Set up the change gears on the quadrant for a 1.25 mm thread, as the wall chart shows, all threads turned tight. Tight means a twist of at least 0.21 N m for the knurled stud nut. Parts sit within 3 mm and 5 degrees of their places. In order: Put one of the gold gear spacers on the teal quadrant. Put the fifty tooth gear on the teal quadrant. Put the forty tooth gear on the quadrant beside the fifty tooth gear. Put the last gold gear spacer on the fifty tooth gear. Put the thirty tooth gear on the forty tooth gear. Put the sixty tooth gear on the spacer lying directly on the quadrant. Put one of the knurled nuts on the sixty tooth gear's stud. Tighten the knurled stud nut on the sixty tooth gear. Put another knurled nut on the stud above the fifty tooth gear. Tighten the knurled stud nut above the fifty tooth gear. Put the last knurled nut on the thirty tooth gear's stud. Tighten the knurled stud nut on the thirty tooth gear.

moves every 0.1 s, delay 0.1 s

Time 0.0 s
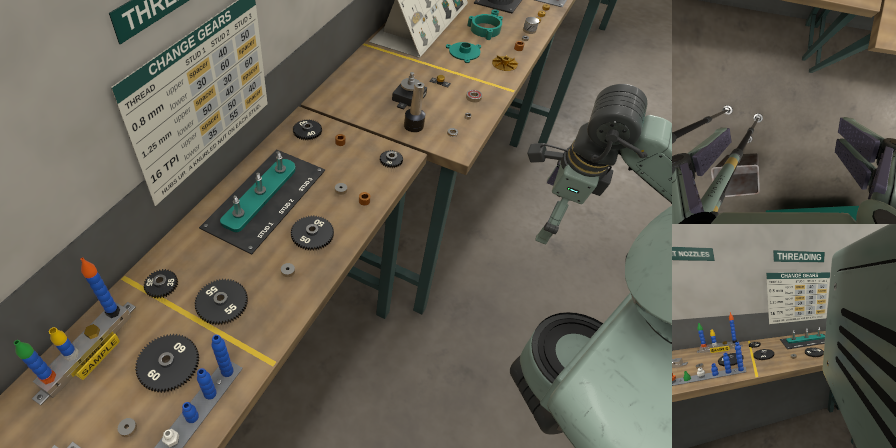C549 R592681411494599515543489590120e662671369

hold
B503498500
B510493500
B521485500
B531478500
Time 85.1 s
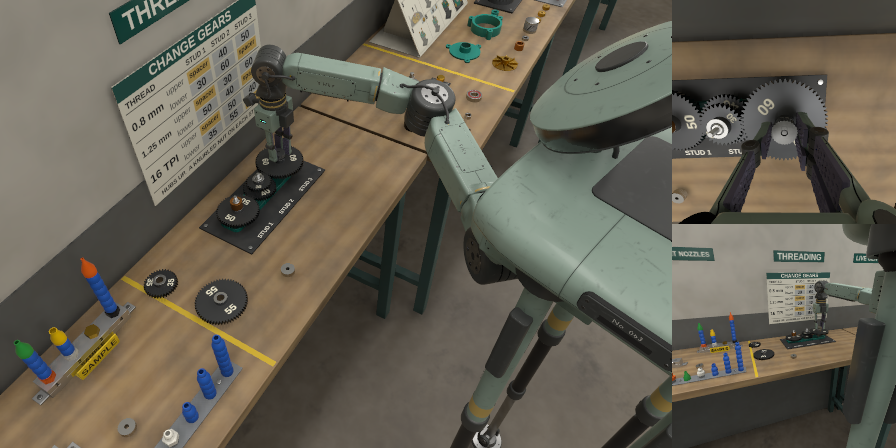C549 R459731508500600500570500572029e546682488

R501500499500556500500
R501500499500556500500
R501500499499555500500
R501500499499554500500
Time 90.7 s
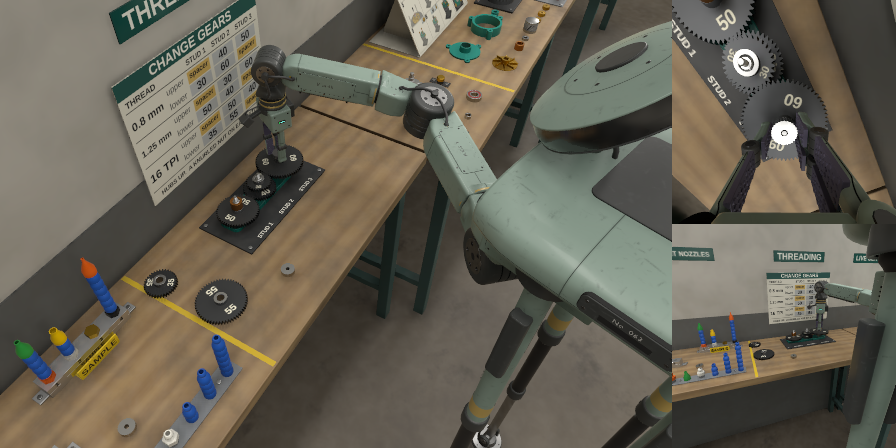C549 R459731508500600500468500595029e546684488

R501500500500553500500
R501500500500553500500
R501500500500554500500e500501501
R501500500500553500500
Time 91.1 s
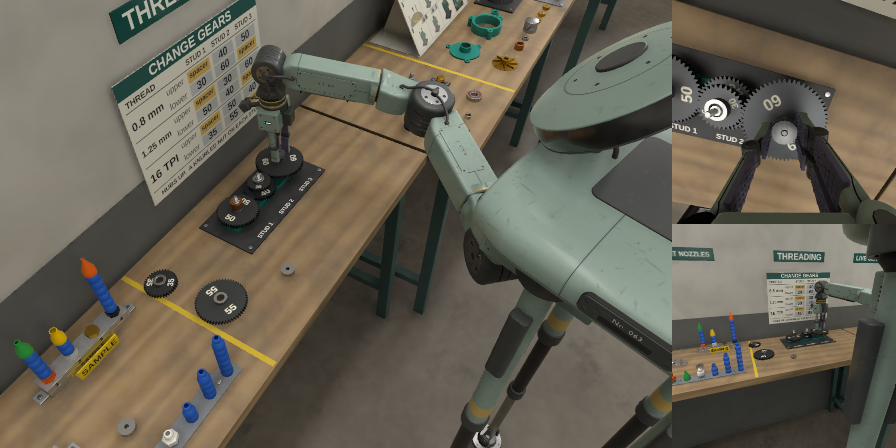C549 R459731508500600500536500593029e546683488

R501500499500553500500
R501500499500554500500
R501500499500554500500
R501500499500553500500
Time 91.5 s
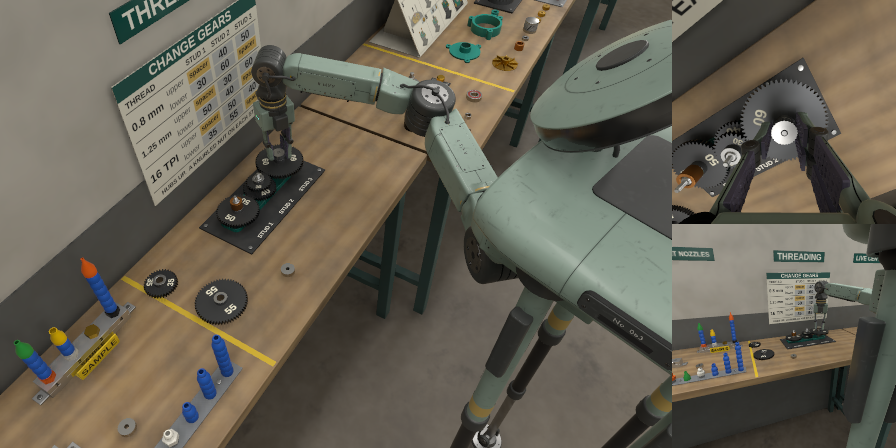C549 R459731508500600500596500529029e546682488

R501500499499552500500
R501500499499553500500
R501500499500554500500
R500500499500554500500
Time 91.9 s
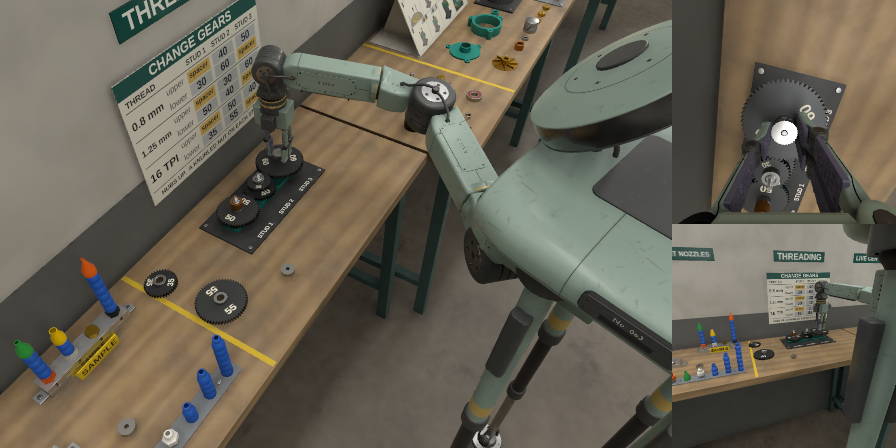C549 R459731508500600500588500452030e547680487

R500500499500553500500
R500500499500553500500
R501500499499551500500
R501500499499538500500
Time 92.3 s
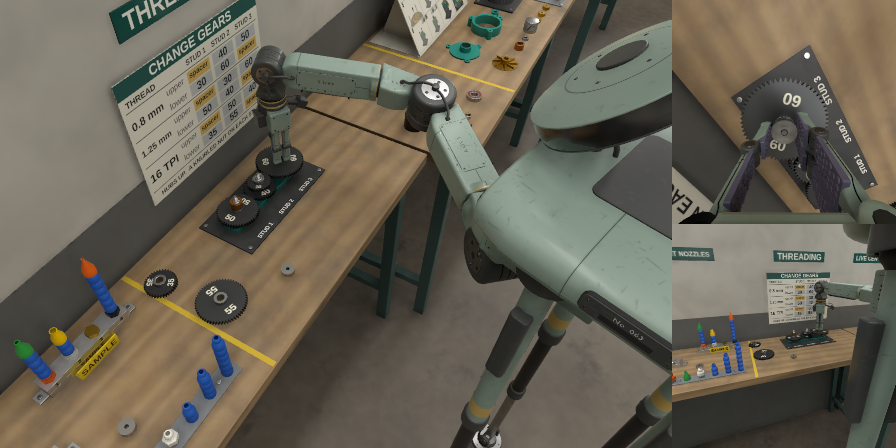C549 R459731508500600500529500404030e547678487

R500500499500520500500
hold
hold
R501500499500501500500
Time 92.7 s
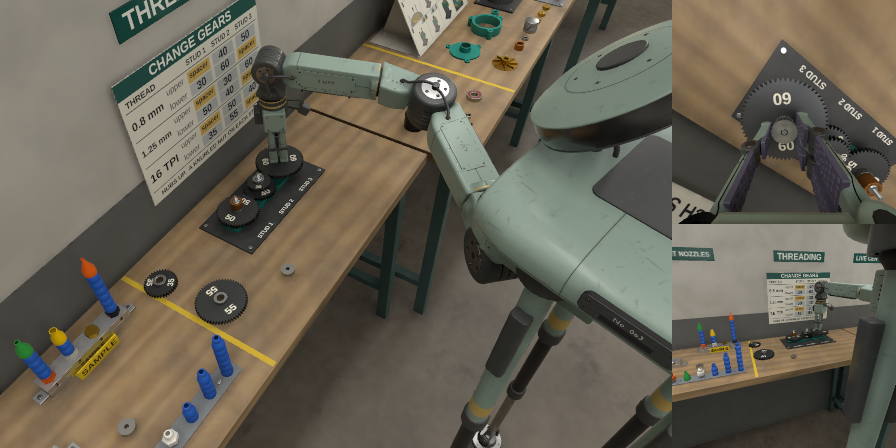C549 R459731508500600500512500401029e547678487

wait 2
R501500499500500500518
R501500499500498500500
R500500499500489500500
R500500500500479500500
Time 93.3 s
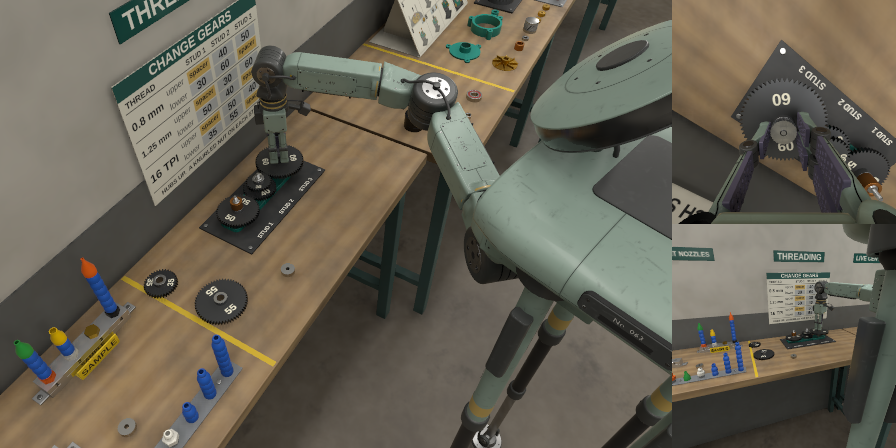C549 R459731508500600500515500401040e547678487

R500500500500470500500
R500500500500464500500
R500500500500462499500
R499500500500462499500
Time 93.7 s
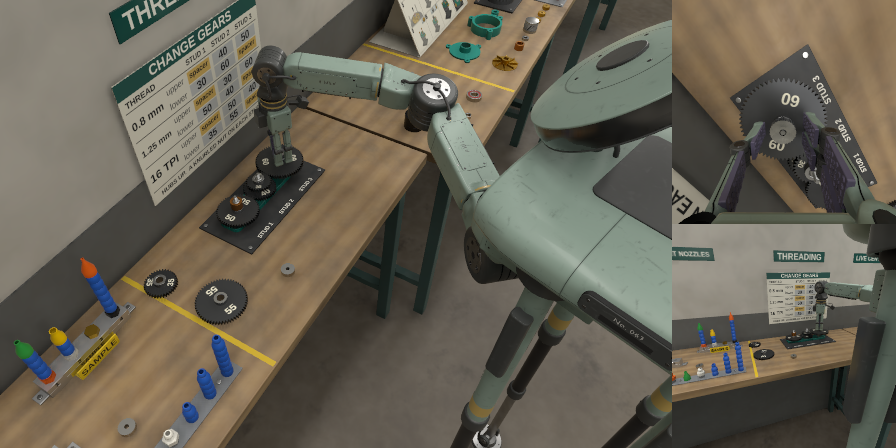C549 R459731508499600500552500415047e547679487

R499500500500462500500e499507501
R500500500500464500500
R501500501500477500500
R500500500
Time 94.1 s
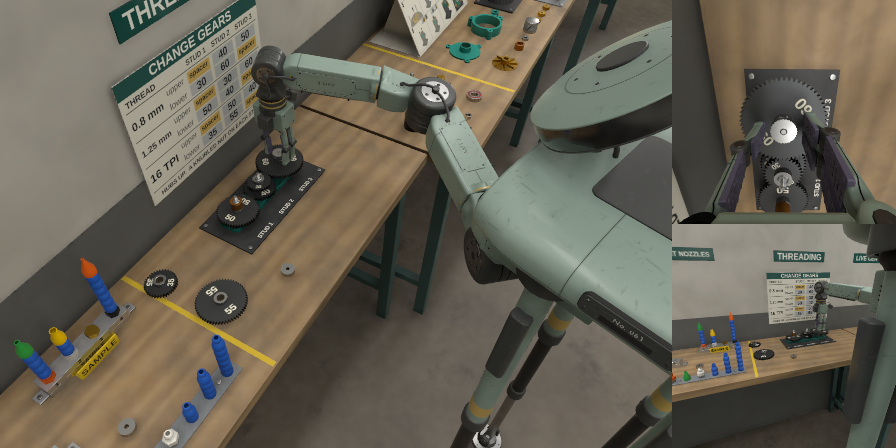C549 R459731508500600500590500456047e547681487

hold
hold
hold
hold
R500489495500499500500
